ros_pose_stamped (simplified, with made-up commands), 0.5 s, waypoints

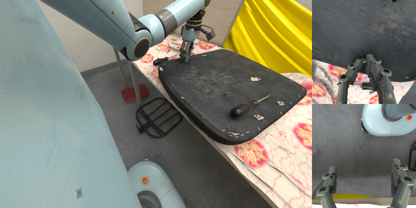R 217 -241 744, 0 0 -100, 0 100 0, 104. L 547 424 819, 1 0 -100, -99 -10 -1, 9. Camera 116 63 1104, 34 52 -78, 83 -55 0
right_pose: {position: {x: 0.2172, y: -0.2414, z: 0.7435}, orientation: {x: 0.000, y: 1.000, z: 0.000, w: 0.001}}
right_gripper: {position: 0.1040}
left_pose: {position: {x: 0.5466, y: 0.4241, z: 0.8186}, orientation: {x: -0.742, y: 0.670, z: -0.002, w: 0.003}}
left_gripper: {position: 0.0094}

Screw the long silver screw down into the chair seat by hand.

right_pose: {position: {x: 0.2170, y: -0.2415, z: 0.7435}, orientation: {x: 0.000, y: 1.000, z: 0.000, w: 0.002}}
left_pose: {position: {x: 0.5457, y: 0.4242, z: 0.8182}, orientation: {x: -0.264, y: 0.964, z: -0.001, w: 0.004}}
left_gripper: {position: 0.0080}
